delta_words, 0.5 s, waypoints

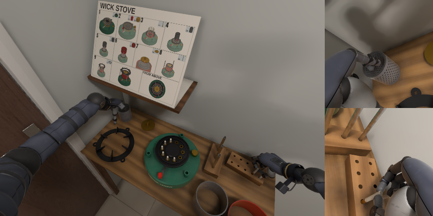R 421 688 283, -4 100 9, -35 -10 93, 0, tips 18 35 106, 19 55 107, 7 43 70, -10 40 62, -21 39 56. L -237 638 565, 0 100 0, -22 0 -98, 94, tips 15 8 124, 24 -102 126, 6 -102 126, -10 -40 66, -22 -39 60. Base. Camera 770, 0 72 69, 100 0 0

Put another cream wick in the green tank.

R left 53 up 65 away 20 ccw 2t500502499i500499499m500500499r500501499l500501499 L right 0 close 1t500500500i500500500m500499500r499500500l500500500 B500500500
